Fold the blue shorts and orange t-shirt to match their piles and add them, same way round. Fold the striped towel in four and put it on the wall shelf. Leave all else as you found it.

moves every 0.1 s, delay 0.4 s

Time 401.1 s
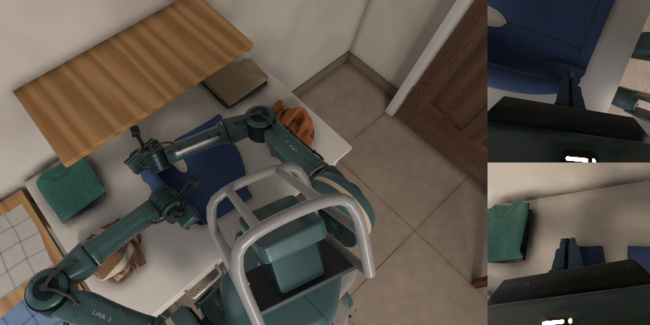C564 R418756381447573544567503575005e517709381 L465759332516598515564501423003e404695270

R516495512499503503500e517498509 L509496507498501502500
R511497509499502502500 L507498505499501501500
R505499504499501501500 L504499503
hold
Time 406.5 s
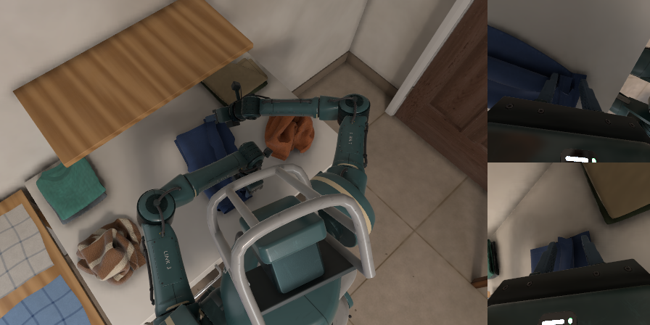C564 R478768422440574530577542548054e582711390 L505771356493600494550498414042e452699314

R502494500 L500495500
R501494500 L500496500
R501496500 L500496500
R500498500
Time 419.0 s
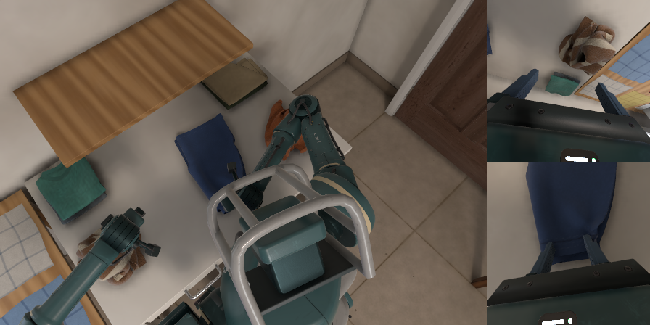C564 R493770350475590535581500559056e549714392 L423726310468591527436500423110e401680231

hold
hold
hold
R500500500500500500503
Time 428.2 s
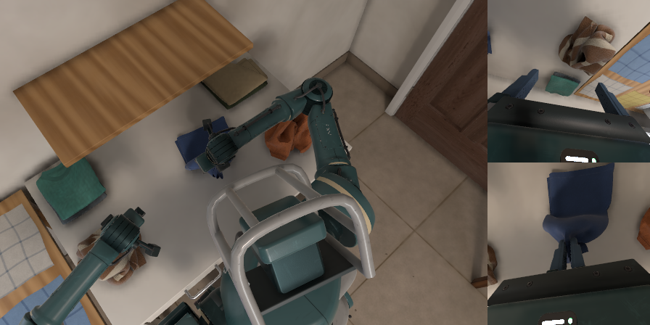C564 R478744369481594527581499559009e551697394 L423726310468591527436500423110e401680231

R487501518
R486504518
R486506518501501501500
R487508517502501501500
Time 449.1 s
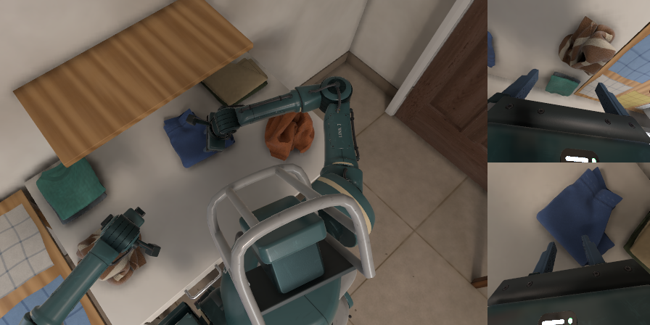C564 R474757390465592519493477597050e566697394 L423726310468591527436500423110e401680231

R497513498501483499500
R496512498501483500500
R497510498501486500500
R498507499501490500500
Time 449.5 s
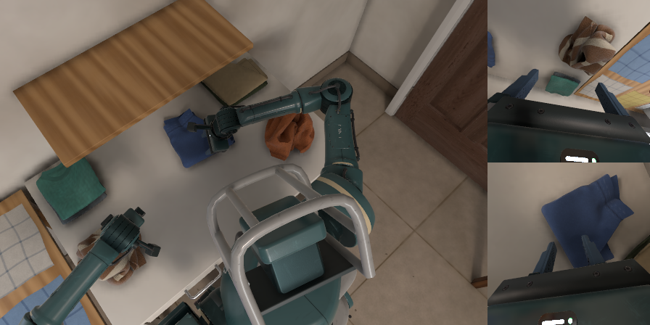C564 R473761390463592513470475592050e567699394 L423726310468591527436500423110e401680231

R498504500
hold
hold
hold
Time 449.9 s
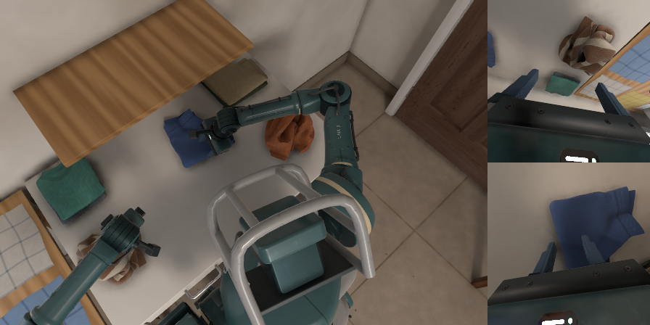C564 R472765389461592506451474583050e566701394 L423726310468591527436500423110e401680231

R500502500
R500504500
R500507501
R499508501500499500500
R499508501e497501500
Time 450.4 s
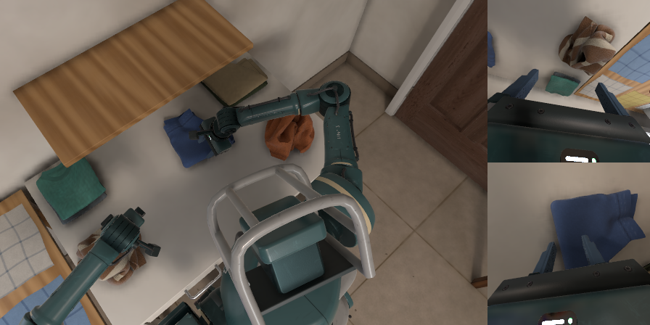C564 R471766389461592506451474583050e566702394 L423726310468591527436500423110e401680231

R499508501e498501500
R500507501e499501500
R500506500
hold
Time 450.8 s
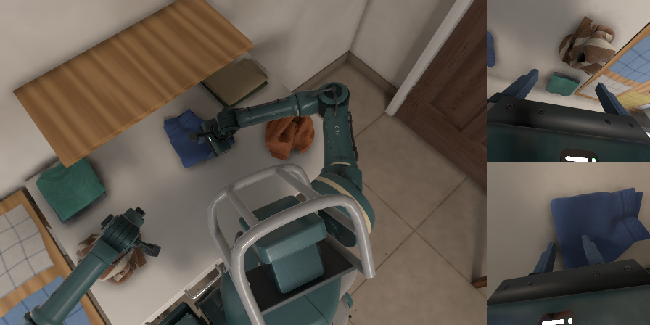C564 R471769389461592505450474582050e565703394 L423726310468591527436500423110e401680231

hold
hold
R500501500
R500502500
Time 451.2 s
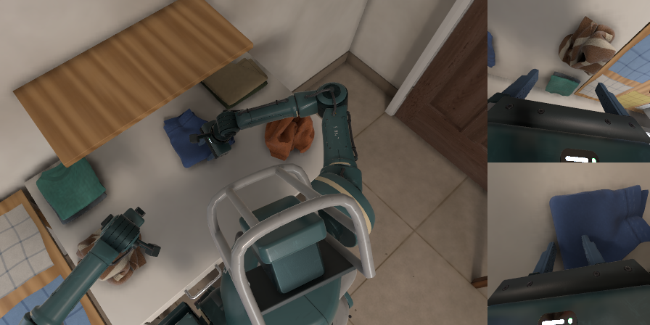C564 R471772389461592505450474582050e565703394 L423726310468591527436500423110e401680231

R500503500
R500503500
R500504500
R500504500
R500503501
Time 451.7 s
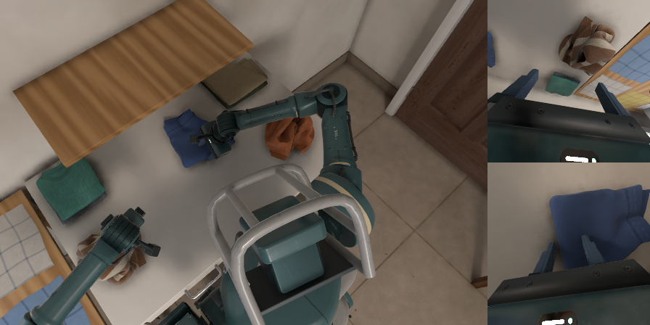C564 R471772389461592505450474582050e565704394 L423726310468591527436500423110e401680231

R500503501
R500504500
hold
hold
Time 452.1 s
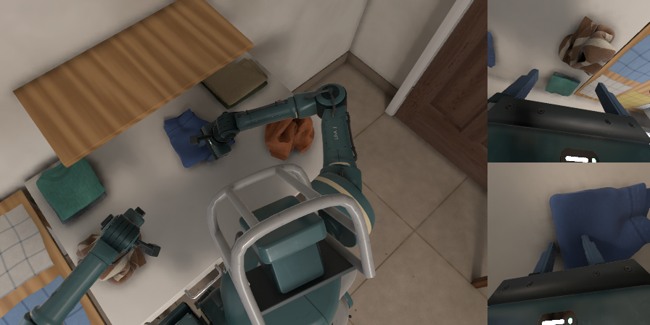C564 R471774389461592505450474583050e565704394 L423726310468591527436500423110e401680231

hold
R500504501500500500495
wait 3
R499503502501501500494
hold
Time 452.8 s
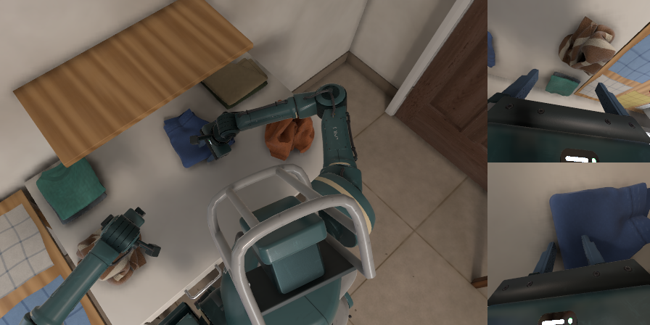C564 R471774389461592505450475583045e565704394 L423726309468591527436500423110e401680231

hold
R499503501500500501500
R499503502500500501494
hold
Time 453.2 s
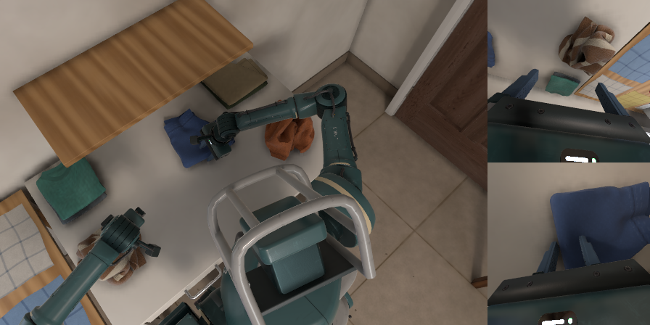C564 R471774389461592505450475583039e564704394 L423726309468591527436500423110e401680231

hold
hold
R499503501501500501493
hold
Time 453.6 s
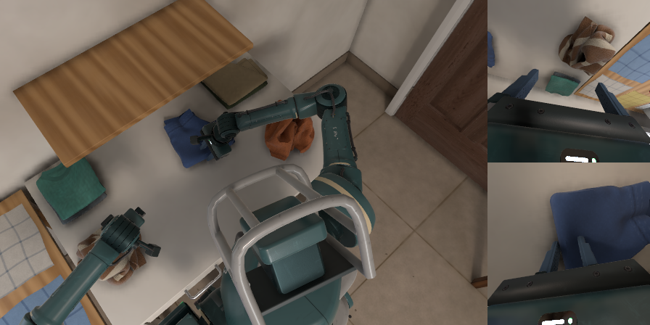C564 R471774389461592504450475583034e565705394 L423726310468591527436500423110e401680231

hold
R499503501
R499503501500500500494
hold
R499503500
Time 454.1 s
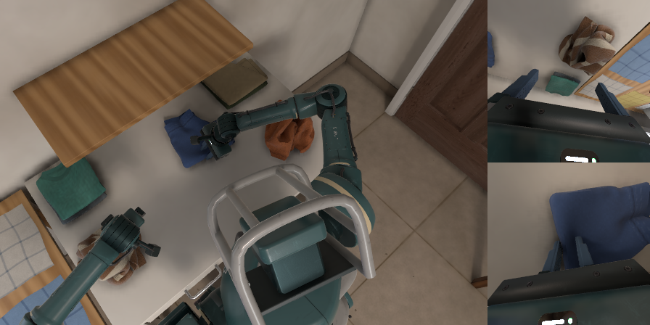C564 R471775389461592505450474583027e565705394 L423726310468591527436500423110e401680231

hold
R499503500500500500494
hold
hold
R500503500
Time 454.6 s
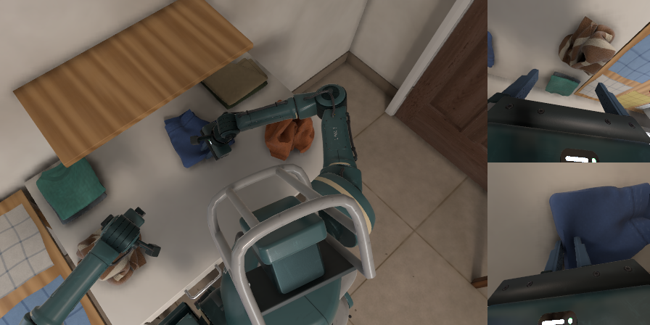C564 R471775389461592505450474583022e565705394 L423726310468591527436500423110e401680231

R500504500500500500493
hold
hold
hold
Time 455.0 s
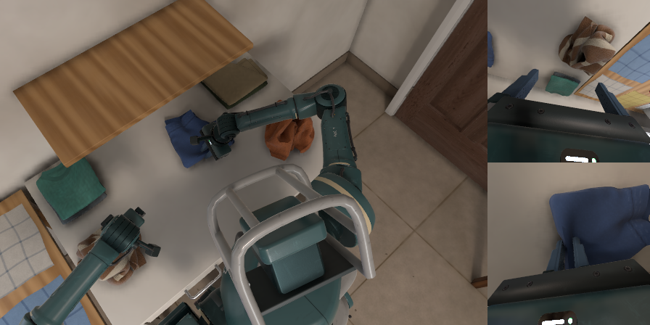C564 R471775389460592505450474583018e565705394 L423726310468591527436500423110e401680231

R501504500500500499493
hold
hold
R500504501
R500504501499500499494
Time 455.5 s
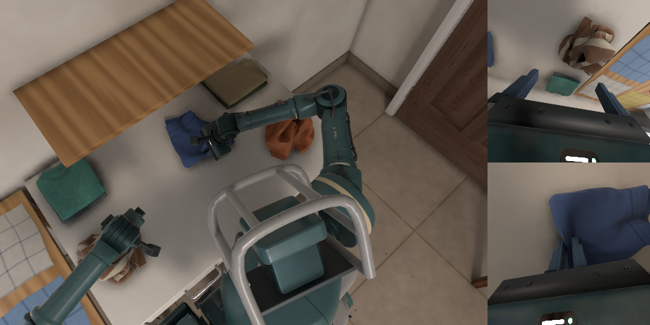C564 R471775389460592505450473583013e565705394 L423726309468591527436500423110e401680231

hold
hold
R501503500
hold
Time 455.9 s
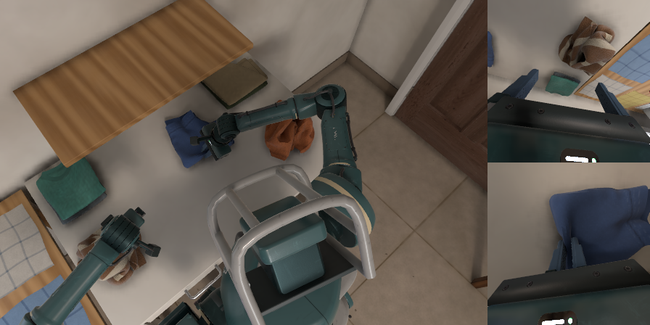C564 R471775389460592505450474583012e564705394 L423726309468591527436500423110e401680231

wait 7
R500499501501500501500
R500493501503500502500
R499485501505501503500
R499478501507501503500
R499476501507500504495
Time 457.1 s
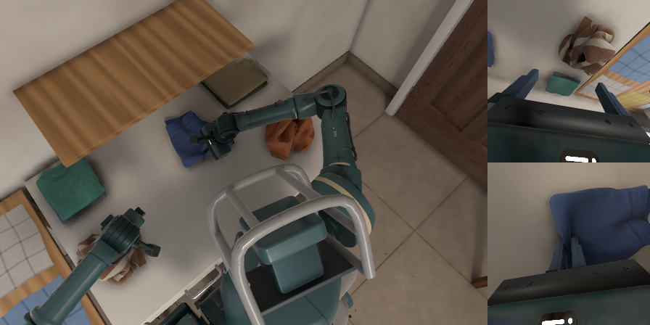C564 R471774389460591506450473582012e565705394 L423726310468591527436500423110e401680231

R499476501507499505495
R500477501508500505500
R501477501509500505500
R501477500509500505500
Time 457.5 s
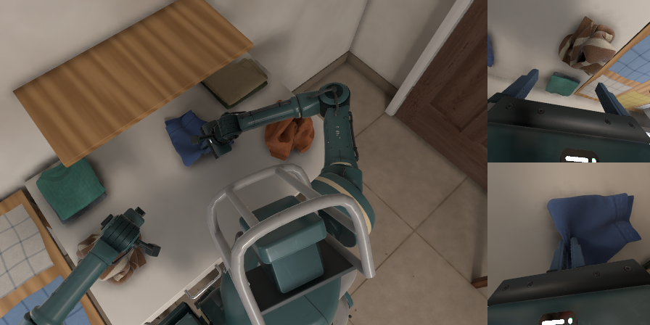C564 R471766390456589514452463580008e567702394 L423726310468591527436500423110e401680231

R502478501509500505500
R503479500509499506500
R504479500509499506500
R505478500509499506500e510494498
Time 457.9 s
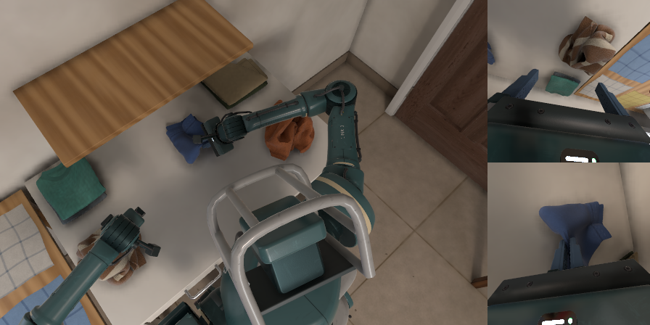C564 R471756390449583525455450574007e571700394 L423726310468591527436500423110e401680231

R504478500509499506500e510493498
R505479500509499506500
R507479500509499505500
R509479501509498505500
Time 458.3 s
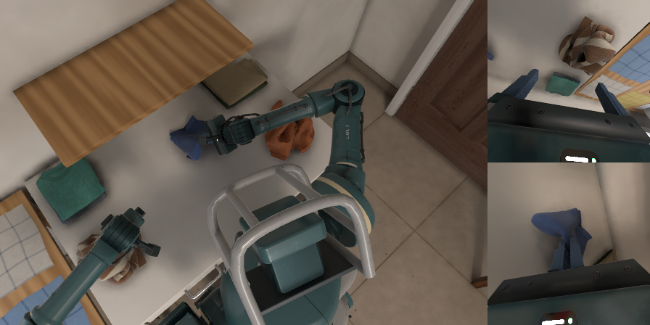C564 R473747390442574535459437566007e575698393 L423726310468591527436500423110e401680231

R510479501509498506500
R511479501509498506500
R511480501508498506500
R509484501507498505500
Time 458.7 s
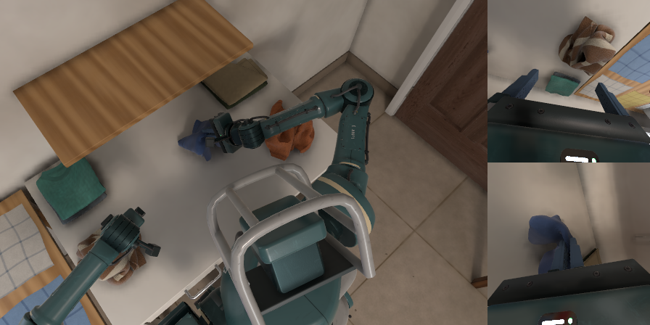C564 R475738390436564543463426556007e581696392 L423726310468591527436500423110e401680231

R507489500505498503500
R504494500
R501497500501500501500
hold
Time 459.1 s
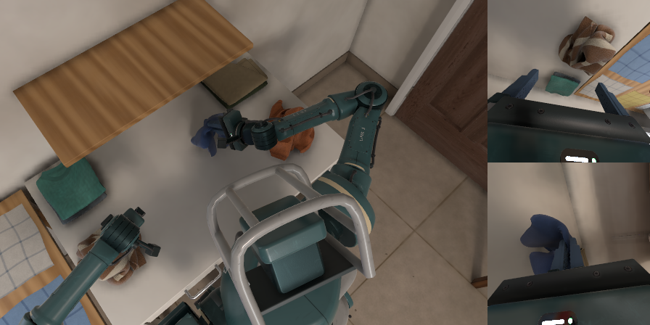C564 R480729391430553548468417546007e589696389 L423726310468591527436500423110e401680231

hold
hold
hold
hold
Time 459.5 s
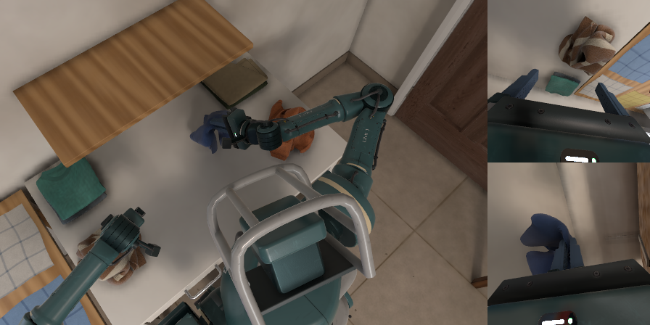C564 R481728391429551548469415544007e591696388 L423726310468591527436500423110e401680231

hold
hold
hold
hold
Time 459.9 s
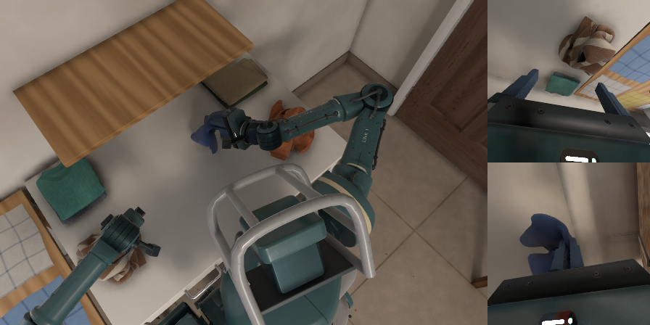C564 R481728391429551548469415544007e591696388 L423726310468591527436500423110e401680231

hold
hold
hold
hold
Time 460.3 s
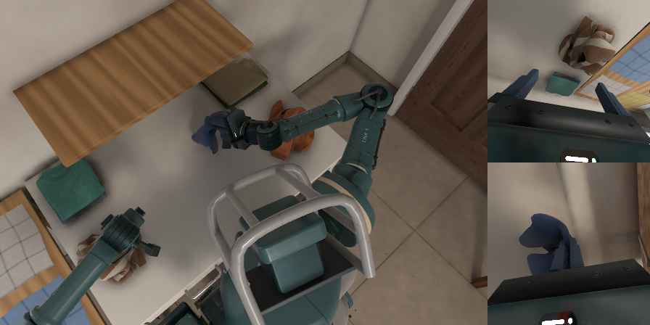C564 R481728391429551548469415544007e591696388 L423726310468591527436500423110e401680231

hold
hold
hold
hold
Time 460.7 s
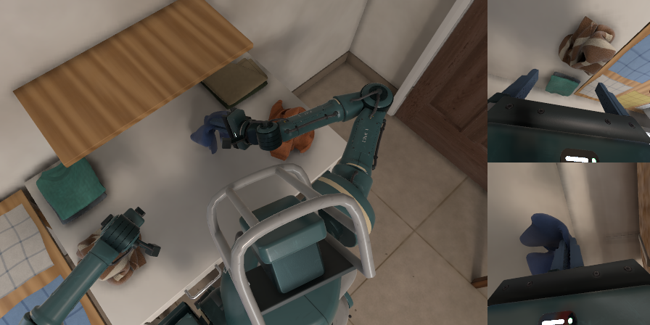C564 R481728391429551548469415544007e591696388 L423726310468591527436500423110e401680231

hold
hold
hold
hold
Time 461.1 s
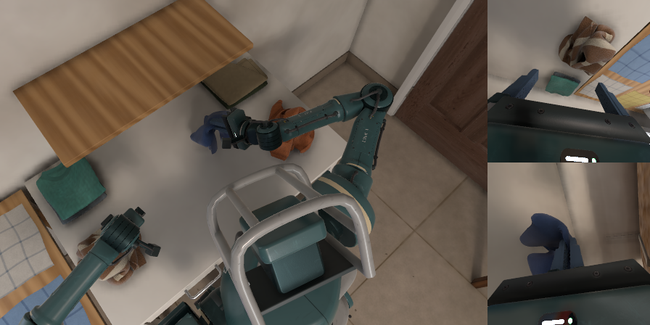C564 R481728391429551548469415544007e591696388 L423726310468591527436500423110e401680231

hold
hold
hold
hold
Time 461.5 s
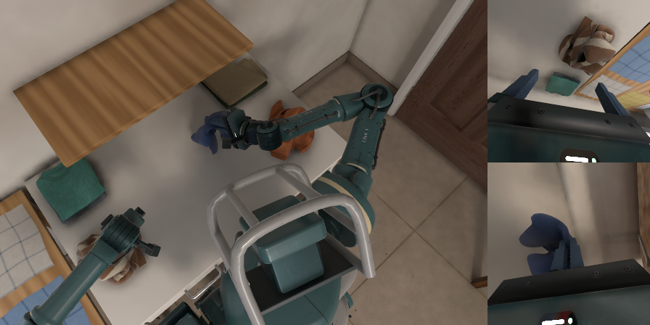C564 R481728391429551548469415544007e591696388 L423726310468591527436500423110e401680231

hold
hold
hold
hold
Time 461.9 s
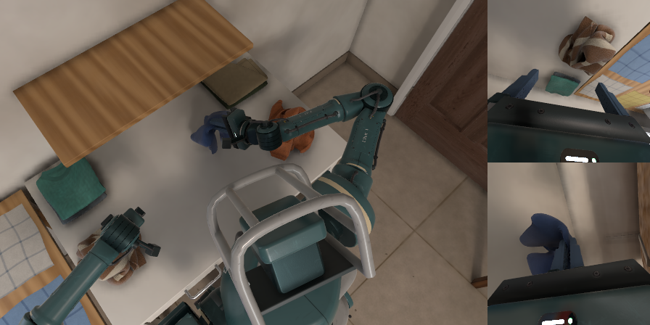C564 R481728391429551548469415544007e591696388 L423726310468591527436500423110e401680231

hold
hold
R496501504500499500500
R492503508500498500500
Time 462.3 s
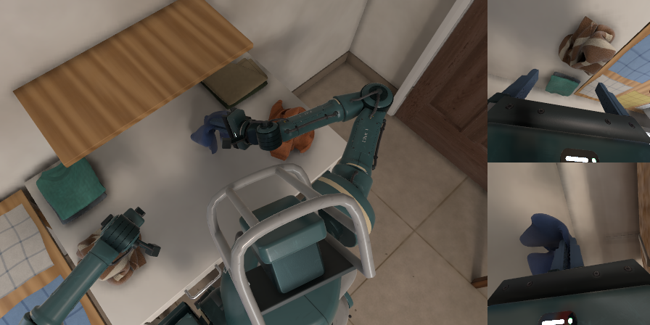C564 R481728391429551548469415544007e591696388 L423726310468591527436500423110e401680231

R488507510499497499500
R487510510498497498500
R490512506497497498500
R495513501496497497500
R500516496495498496500
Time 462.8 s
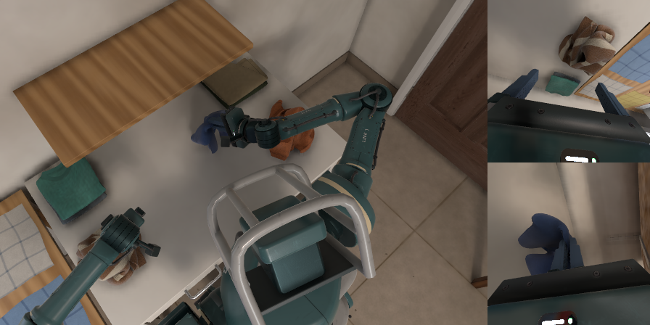C564 R479729393428551547468416544007e589697389 L423726310468591527436500423110e401680231

R504518493495499496500
R506520491494500495500
R507521490494500495500e498499501
R507520490494499495500
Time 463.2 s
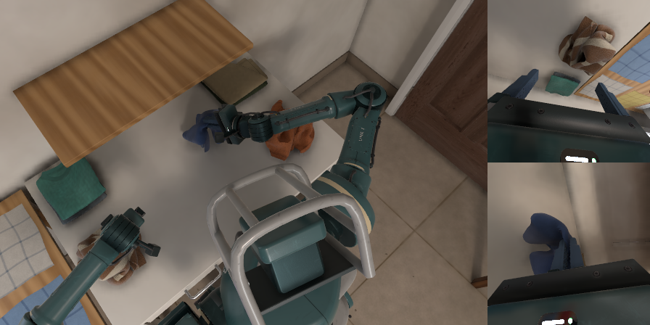C564 R475734395428557540463420546007e587697390 L423726310468591527436500423110e401680231

R507518490493499494500
R508518489493499494500
R509517489494499495500
R510517488494499495500
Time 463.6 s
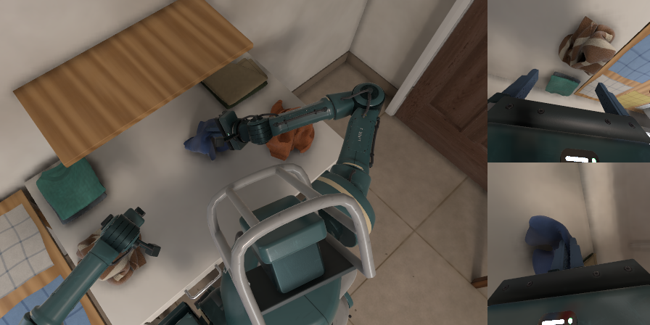C564 R478743391432565535457427553007e587698390 L423726310468591527436500423110e401680231

R510516487493499494500
R511515487493500494500
R511514488494500495500
R511513487494500495500
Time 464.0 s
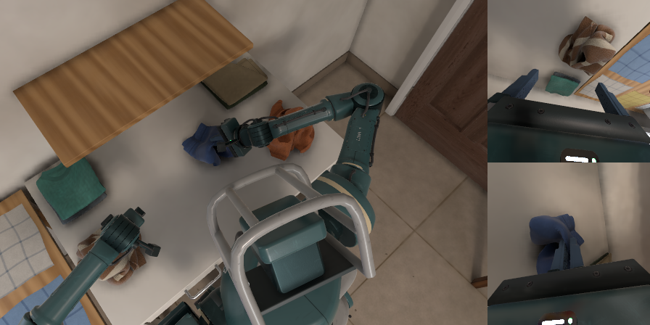C564 R481751386437573527451436559007e587699390 L423726310468591527436500423110e401680231

R511513487494499495500
R511512486495499495500
R512511486495500495500
R513510485494500495500
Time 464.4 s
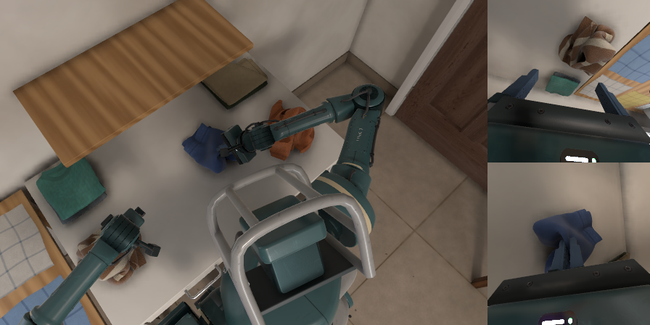C564 R486757381443580519446446565007e588700390 L423726310468591527436500423110e401680231

R513510486494500495500
R510508488496500496500
R507505491497500498500
R504502495
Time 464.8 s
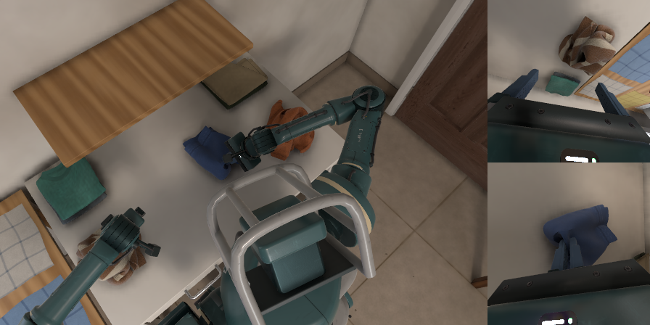C564 R491762374449585512442456569007e589700389 L423726310468591527436500423110e401680231

hold
R500500500500500499500
hold
R500500500500500500500
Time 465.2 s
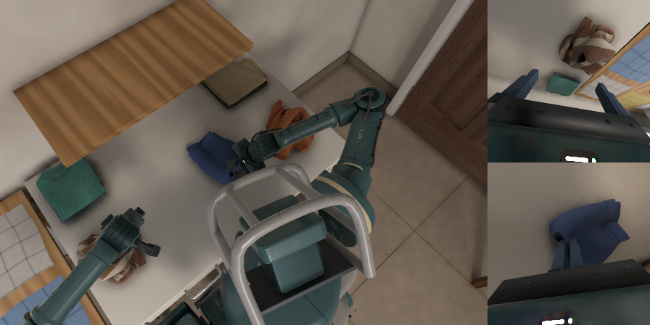C564 R495765370453588507440463571007e590701388 L423726310468591527436500423110e401680231

hold
hold
hold
hold
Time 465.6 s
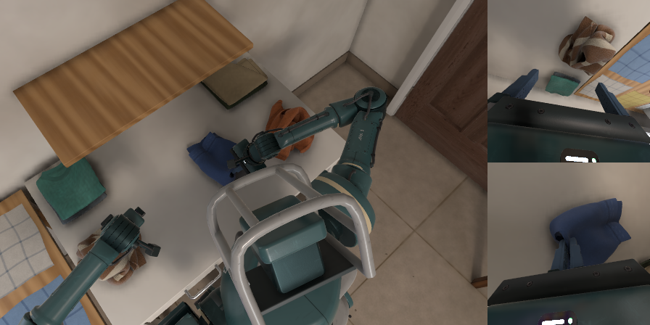C564 R495765370454588507440463571007e590701389 L423726310468591527436500423110e401680231

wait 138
R500503499499500499500 L503501505501498498500
R501505498498500498500 L507503510502495495497
R503508498496500497500 L510505516504493493500
R503509497495500496500 L512506519505491491493
R503509497496500496500 L513506521505490490500
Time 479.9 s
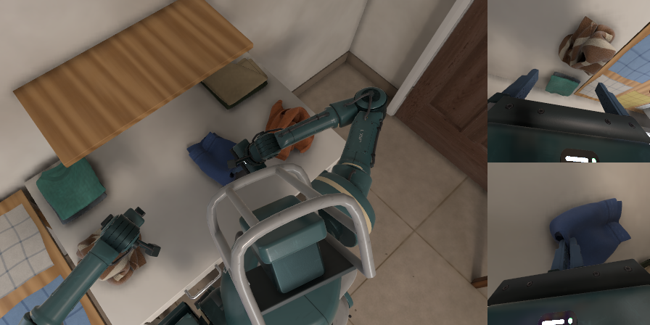C564 R495765370454588507440463571007e590701389 L423726310468591527437501423110e401680232

R503508497496500497500 L513507521504490490496
R503506498497500498500 L513507521504490491500
R502503499498500498505e496497501 L512507520504489491495
L511508519503489491500
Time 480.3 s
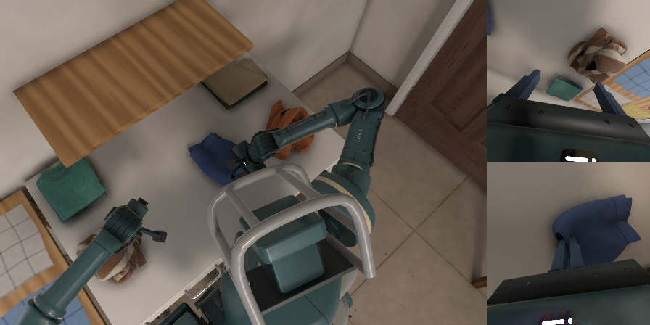C564 R496769369458591502439470573007e589702389 L428729318477593529448513416103e400680239

R500500499499500499509 L510509519503489491493
R500498499 L510509519503489491500
R500497500500500500514 L509509518503489490493
R500497500500500500500 L509510518503489490500
